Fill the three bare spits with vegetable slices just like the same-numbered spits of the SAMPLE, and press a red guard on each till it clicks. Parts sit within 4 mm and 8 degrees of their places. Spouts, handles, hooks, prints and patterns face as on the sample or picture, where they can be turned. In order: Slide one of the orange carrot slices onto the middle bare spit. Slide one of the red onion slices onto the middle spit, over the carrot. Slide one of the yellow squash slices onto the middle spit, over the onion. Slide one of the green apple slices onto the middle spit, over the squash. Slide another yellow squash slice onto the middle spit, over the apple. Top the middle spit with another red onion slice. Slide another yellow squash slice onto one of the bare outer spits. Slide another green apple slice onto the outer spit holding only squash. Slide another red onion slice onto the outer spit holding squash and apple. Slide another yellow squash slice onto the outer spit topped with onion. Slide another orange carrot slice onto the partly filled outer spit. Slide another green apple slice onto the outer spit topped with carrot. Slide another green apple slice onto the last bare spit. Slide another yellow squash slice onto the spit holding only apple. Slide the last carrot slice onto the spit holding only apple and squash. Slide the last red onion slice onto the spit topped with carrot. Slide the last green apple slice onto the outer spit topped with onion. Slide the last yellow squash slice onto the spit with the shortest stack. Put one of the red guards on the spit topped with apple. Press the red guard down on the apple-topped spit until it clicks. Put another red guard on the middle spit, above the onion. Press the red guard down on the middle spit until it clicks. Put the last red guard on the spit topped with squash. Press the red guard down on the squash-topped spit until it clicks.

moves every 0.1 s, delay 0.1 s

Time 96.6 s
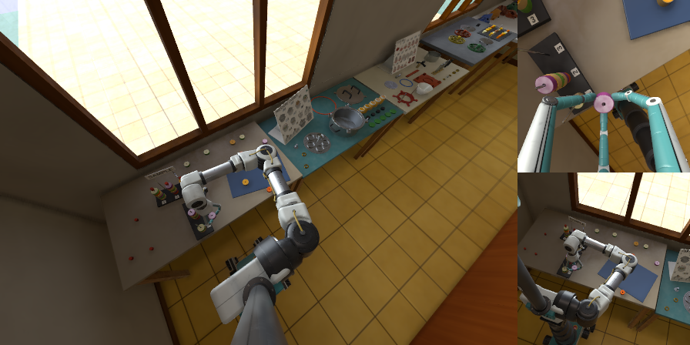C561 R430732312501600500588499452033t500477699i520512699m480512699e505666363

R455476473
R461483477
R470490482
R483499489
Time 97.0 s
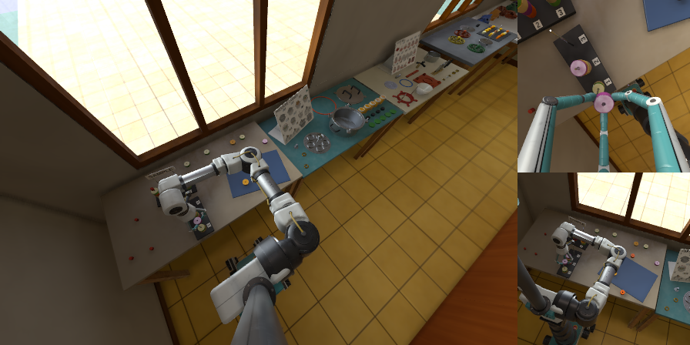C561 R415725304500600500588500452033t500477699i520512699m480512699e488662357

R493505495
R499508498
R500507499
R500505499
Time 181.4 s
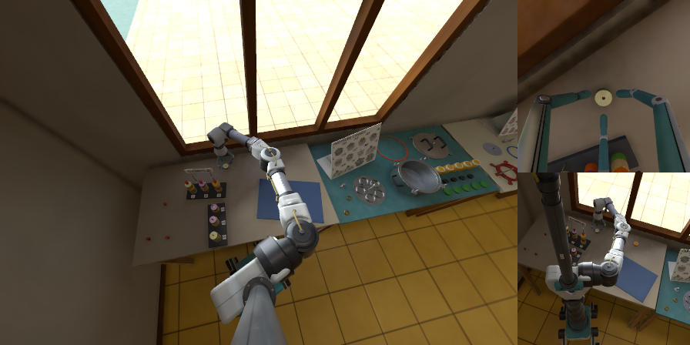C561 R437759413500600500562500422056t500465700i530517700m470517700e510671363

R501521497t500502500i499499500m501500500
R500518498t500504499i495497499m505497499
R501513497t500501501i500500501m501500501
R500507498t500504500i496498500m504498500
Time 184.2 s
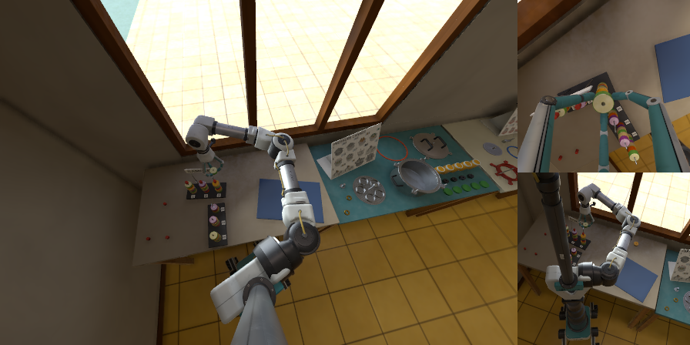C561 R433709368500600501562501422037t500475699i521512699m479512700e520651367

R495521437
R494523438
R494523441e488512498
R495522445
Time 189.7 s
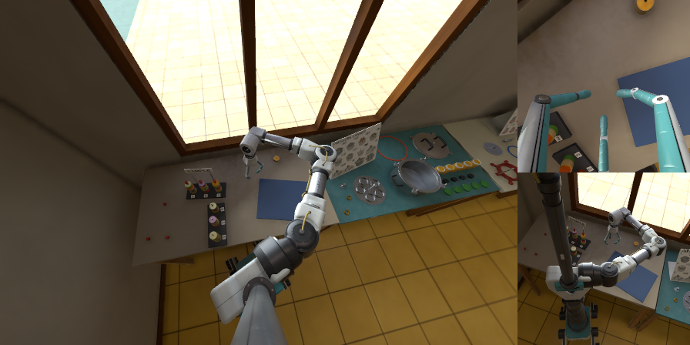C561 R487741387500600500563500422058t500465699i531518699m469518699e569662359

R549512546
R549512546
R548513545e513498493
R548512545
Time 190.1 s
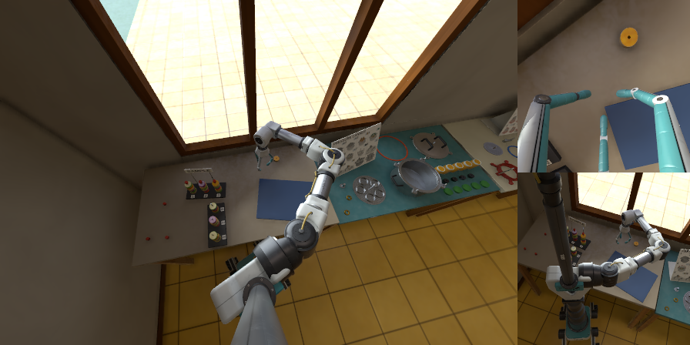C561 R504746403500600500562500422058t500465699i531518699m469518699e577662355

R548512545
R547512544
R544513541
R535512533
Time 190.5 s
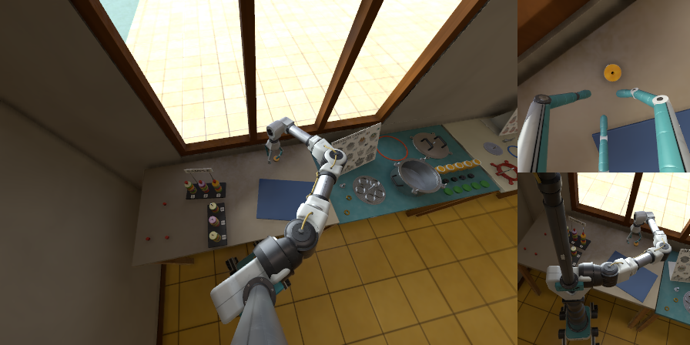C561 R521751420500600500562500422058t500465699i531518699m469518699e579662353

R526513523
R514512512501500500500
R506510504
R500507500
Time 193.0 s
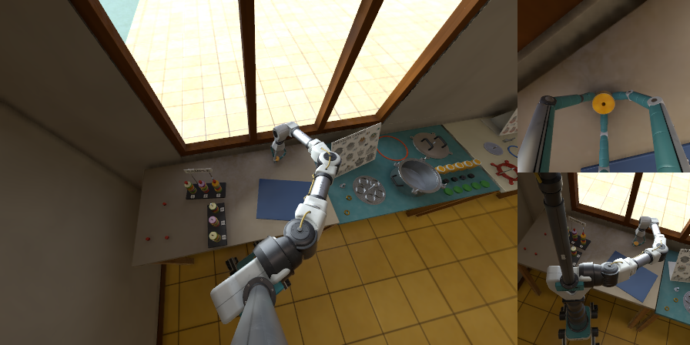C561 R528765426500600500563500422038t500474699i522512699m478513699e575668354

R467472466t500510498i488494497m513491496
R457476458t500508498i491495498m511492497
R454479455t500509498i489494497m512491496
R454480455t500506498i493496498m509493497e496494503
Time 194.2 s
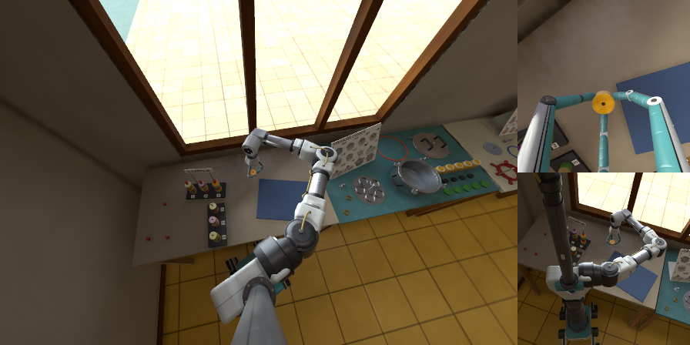C561 R485744385500600501562501422038t500474699i521512699m478513699e570664358

R454481454e469498512
R455482454
R455482454
R454482454
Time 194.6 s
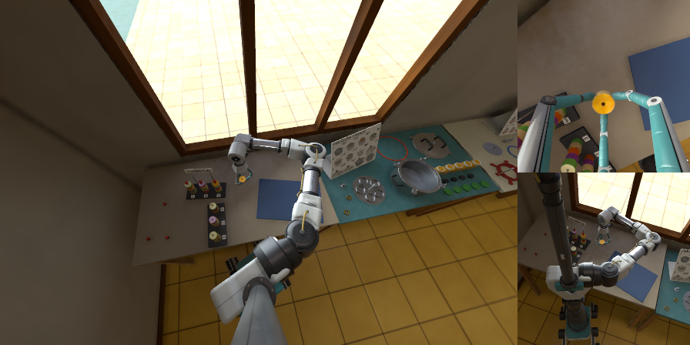C561 R469738369500600501562500422038t500474699i521512699m478513699e559663362

R454482454
R454482455
R455482455
R455482455e449495503
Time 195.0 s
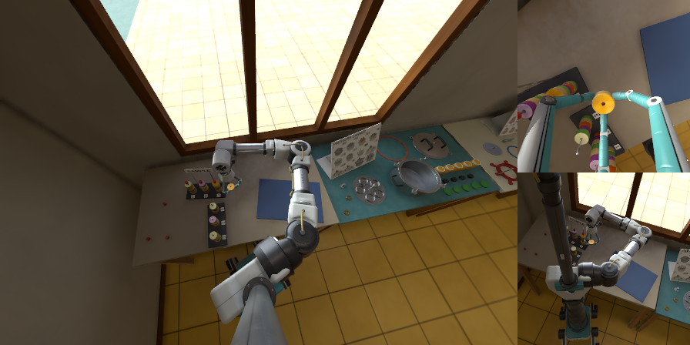C561 R453732354500600500562500422038t500474699i521512699m478513699e543663366

R455482455e448493501
R456483456
R459485459
R467490465
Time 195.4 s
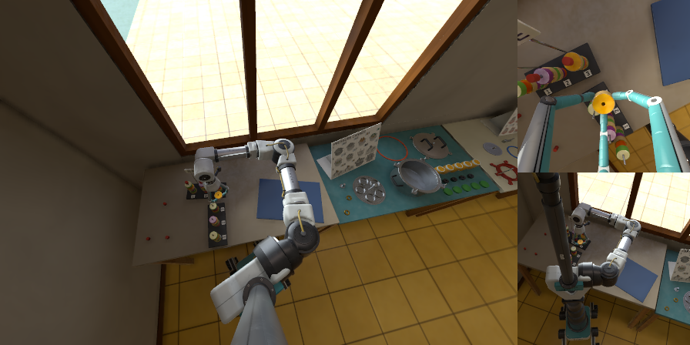C561 R439727341500600500562500422038t500474699i521512699m478513699e523661367

R475495474
R485501485
R493506493
R499508497
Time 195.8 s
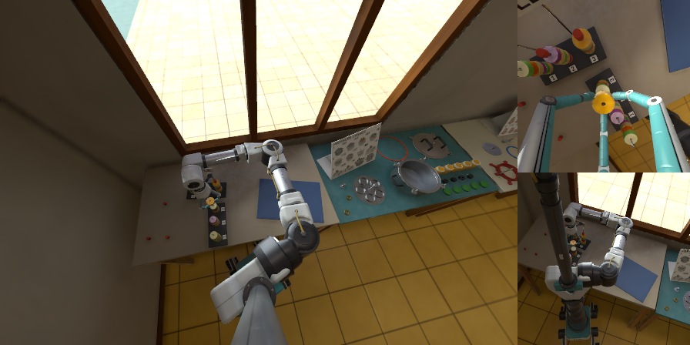C561 R430725331500600500562500422038t500474699i521512699m478513699e511660365

R500506498
R500504499
R500503499
hold
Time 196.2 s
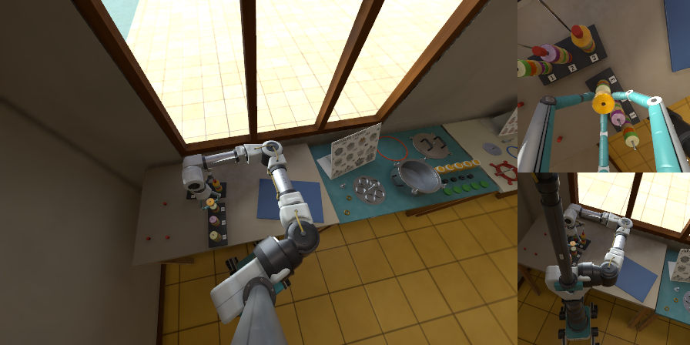C561 R429728331500600500562500422038t500474699i521512699m478513699e511661365

hold
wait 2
Rm513490496
hold
hold
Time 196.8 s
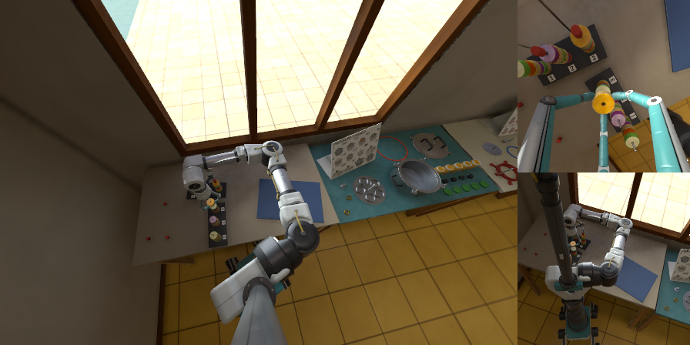C561 R430728331500600500562500422038t500474699i521512699m478513699e511662365

hold
R499501498
R499503499
R499506499
R499506499
R499507498
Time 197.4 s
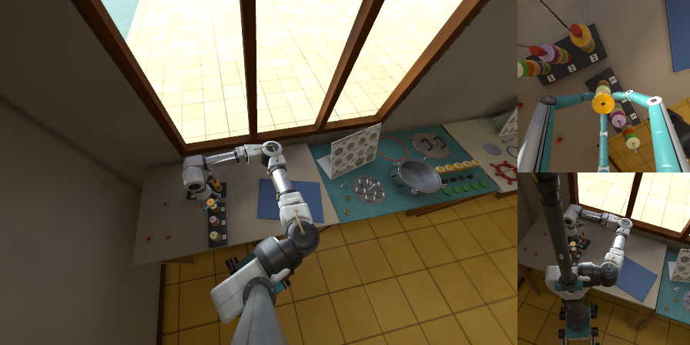C561 R429729331500600500562500422038t500474699i521512699m478513699e511662365

R499509498
R499515498
R500521499
R500523499
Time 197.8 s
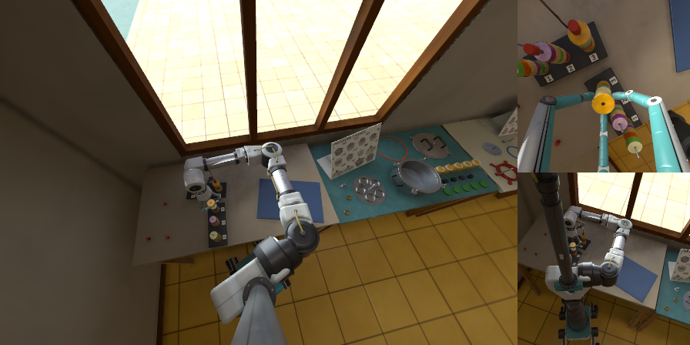C561 R429733331500600500562500422038t500474699i521512699m478513699e511664365

R500522499t500508498i493495498m510493497
R500514498t500503499i497498499m503498499
R500508498t500499500i501500500m499500500
Rt500499500i501501500m499500500
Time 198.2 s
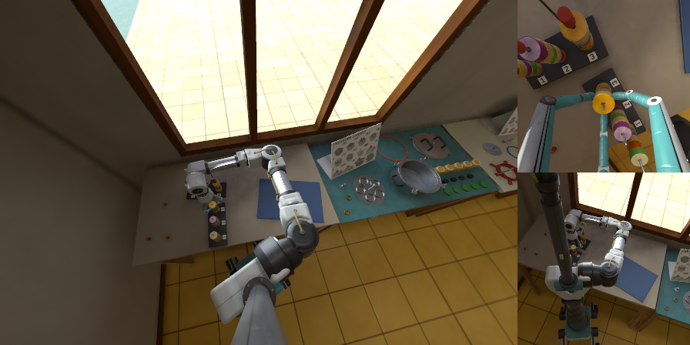C561 R429741331500600500562500422039t500474699i522512699m477513699e511668364

Rt500498500i502501500m499501500
Rt500498500m499501500
Ri501501500
Ri501501500m499501500
R499497499t500498500i503502500m497502500
R499487499t500495500i506503500m495503500
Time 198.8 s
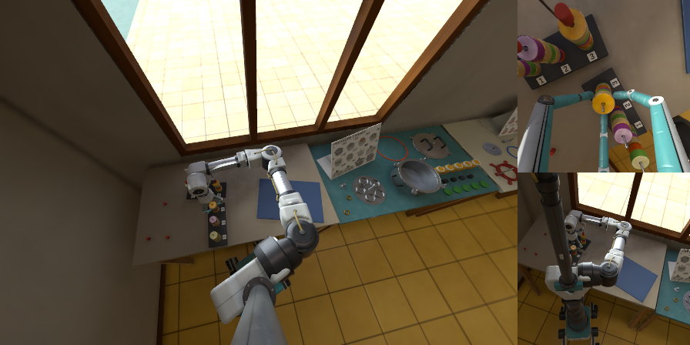C561 R429742331500600500562500422045t500471699i524514699m475515699e511669364

R499476500t500502500i498499500m503498500
R495464507500499500500m504497500
R490459517500497500500i496498500
R483462530500494500500t500504500i496498500m504497500
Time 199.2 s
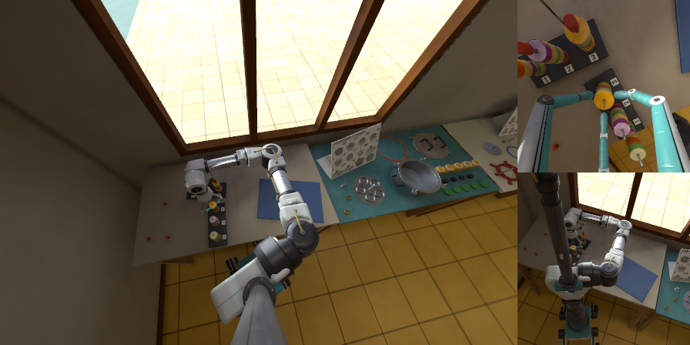C561 R429735332500600500563500422044t500471699i525514699m476514700e511665364

R479471538500492500500t500504500i497498500
R479480538500492500500t500504500i497498500
R481484534500493500500i496497499m505498499
R486489524i499499500m501500500
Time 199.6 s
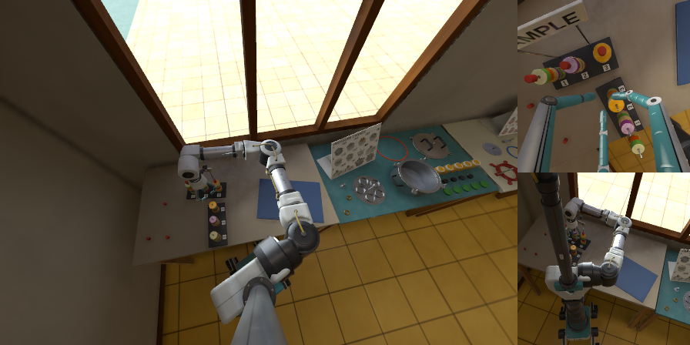C561 R422724344500600499569500427035t500476699i521512699m479511699e508659364

R491492515501497500500t500503500i496498500m504498499
R495496507t500500501i501501501m498501501
hold
hold
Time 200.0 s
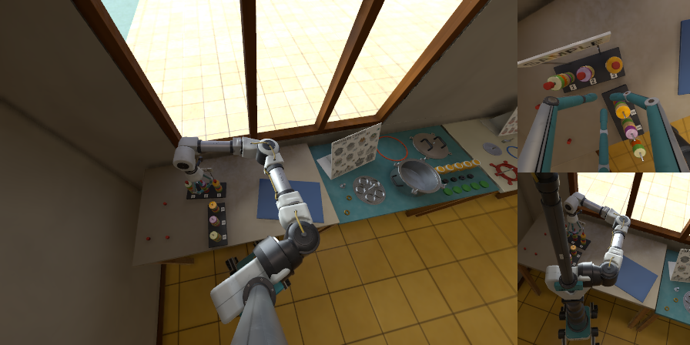C561 R419721351500600499572500431029t500478699i518510699m482510699e506657364

R500499498
hold
hold
B500504499
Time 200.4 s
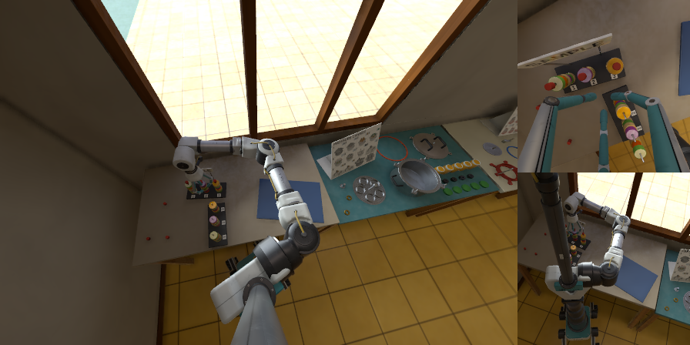C561 R419721351500600500572500431033t500477700i519511700m480512700e506657364

B499512498
B498521497
B497530496
B496539494
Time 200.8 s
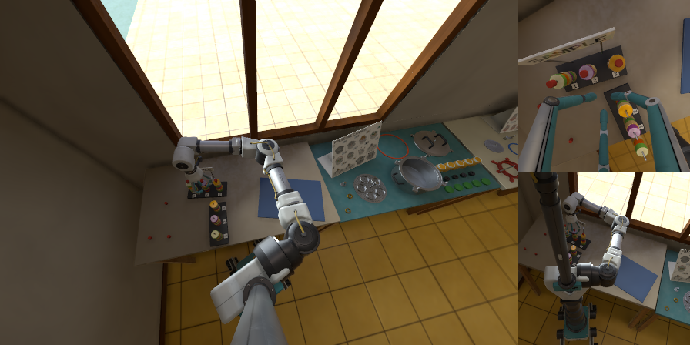C561 R417721350500600500572500431033t500477700i519511700m480512700e503657363

B496547493
B496553492
B495558491
B494562490
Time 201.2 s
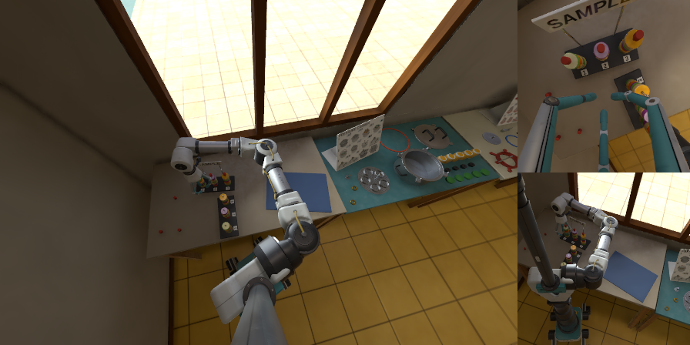C561 R416721350500600500572500431033t500477700i519511700m480512700e504657364

B494566490
B495569490
B494572489
B494573489
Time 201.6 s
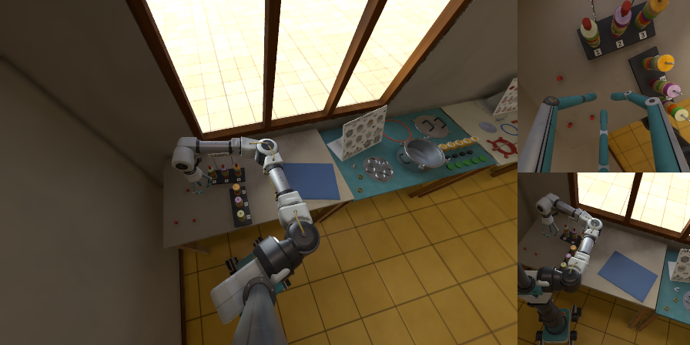C561 R417721350500600500572500431033t500477700i519511700m480512700e506657365

B494573489
B494572489
B494569489
B495565490
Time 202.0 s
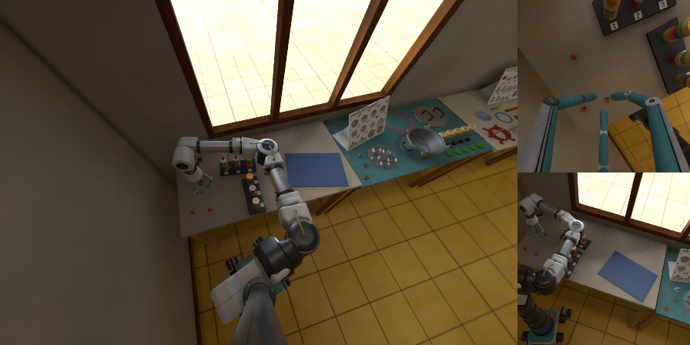C561 R418721351500600500572500431033t500477700i519511700m480512700e508657366

B495560491
B495555492
B496548493
B497541494
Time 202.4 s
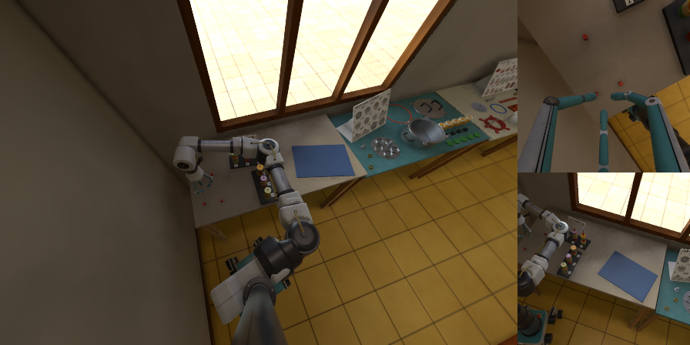C561 R420721352500600500572500431033t500477700i519511700m480512700e509657367

B497534495
B497526496
B498517497
B500508499
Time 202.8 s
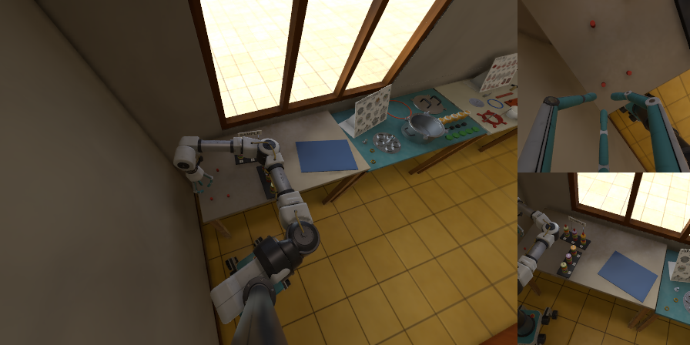C561 R420721352500600500572500431033t500477700i519511700m480512700e509657365

hold
hold
hold
hold
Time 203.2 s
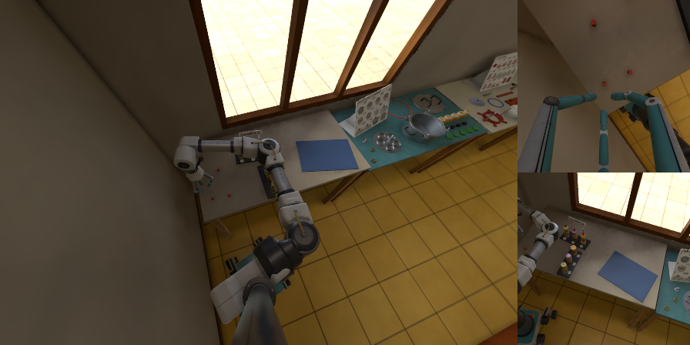C561 R420721352500600500572500431033t500477700i519511700m480512700e508657364

hold
hold
hold
hold
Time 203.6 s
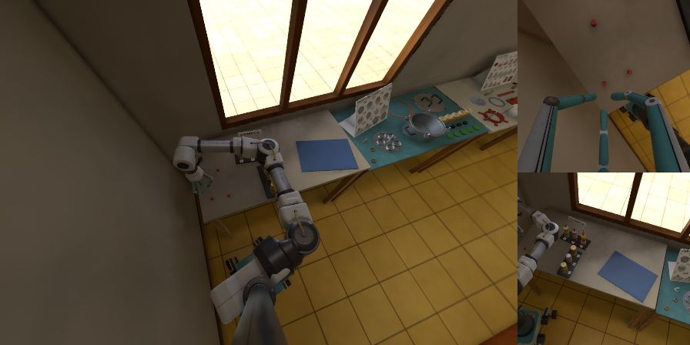C561 R419721351500600500572500431033t500477700i519511700m480512700e506657364

hold
hold
R500512499
R501527499
R501546499
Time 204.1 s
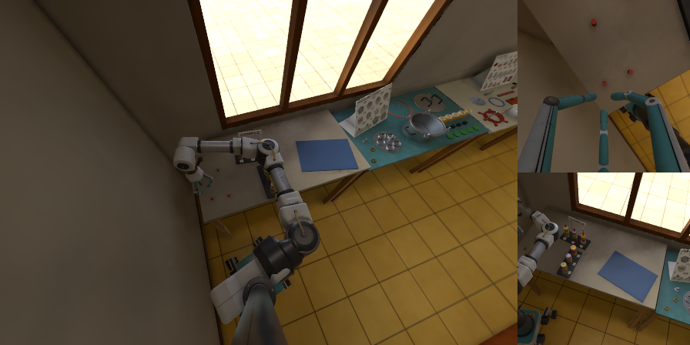C561 R419723351500600500572500431033t500477700i519511700m480512700e506657364

R502556499
R502561499
R502558498
R501548498
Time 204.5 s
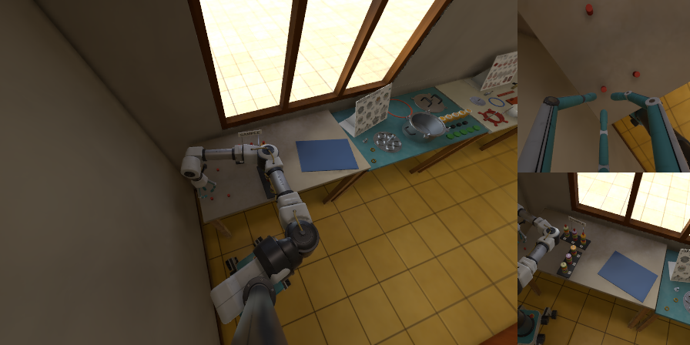C561 R419743351500600500572500431033t500477700i519511700m480512700e507666363

R500537498
R500524499
R500516499
R500509499
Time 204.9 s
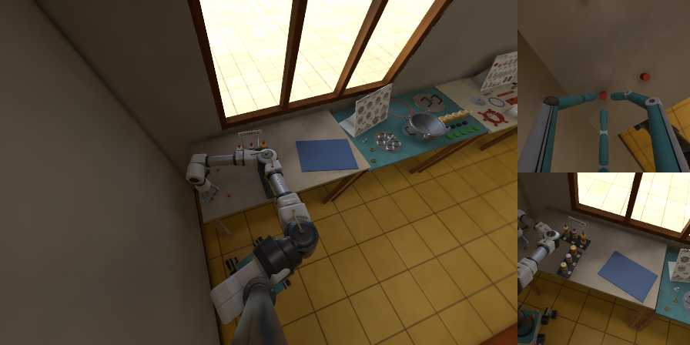C561 R420756351500600500572500431033t500477700i519511700m480512700e507674362

R500505499
R500502499
hold
hold
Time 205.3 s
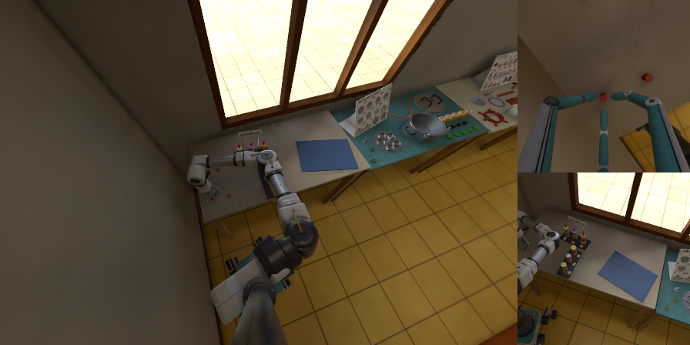C561 R420758351500600500572500431033t500477700i519511700m480512700e507675361

hold
R499507497t500502499i499499499m502499499
R499516496i499499500m501499500
R499521496t500501500
R500518497t500502500i499499500m502499500
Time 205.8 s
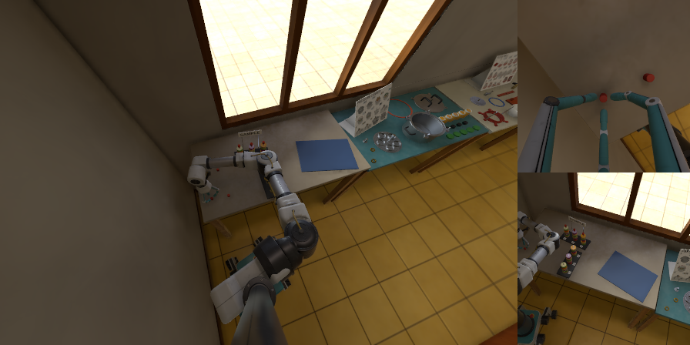C561 R419760351500600500572500431030t500479699i519511699m481511699e507676361

R500512497t500507500i494497500m507496500
R500507498t500510500i491495500m505497500
Rt500504500i496498500m505497500
R500501499t500503500i496498500m504498500
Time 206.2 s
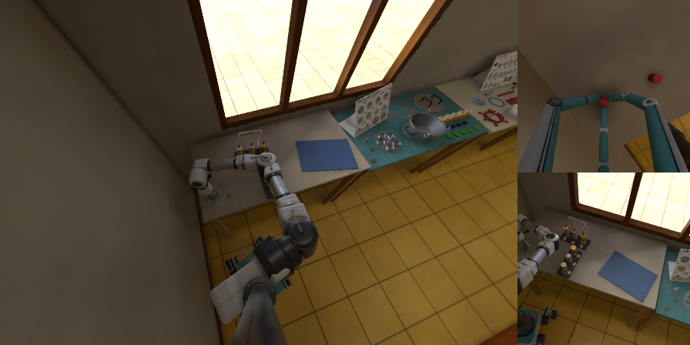C561 R419766351500600500572500431018t500486699i513508699m486508700e507679360

Rt500503499i496497498m506497498
Rt500507497i491494496m510494496
Rt500507497i490495496
R500498499i491496497
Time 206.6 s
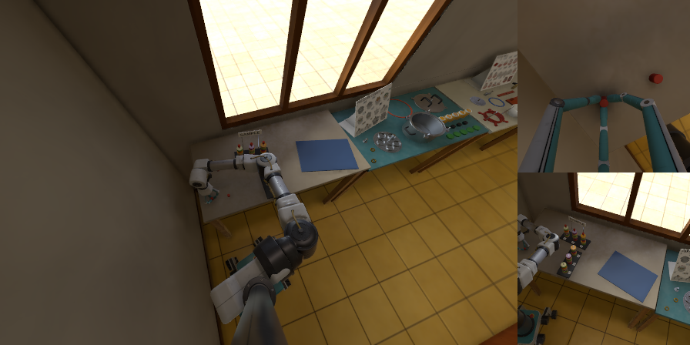C561 R419766351500600500572500431013t500487699i512506699m488507699e507679360

R504487499m508495497
R511476500
R528469503i492495497
R544469505
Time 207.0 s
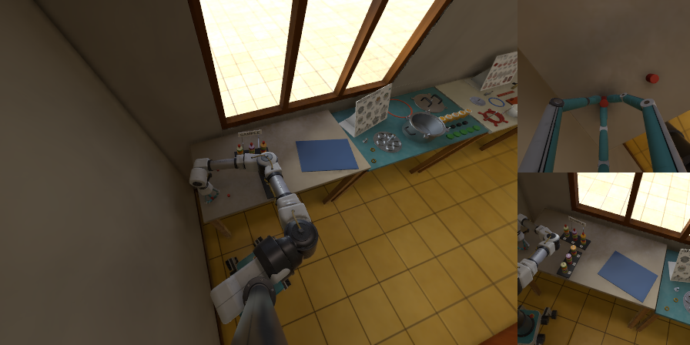C561 R421763351500600500572500431013t500488698i511507699m488506699e509677361

R556472507
R559474507
R560476507i491495496m509495496
R560477506
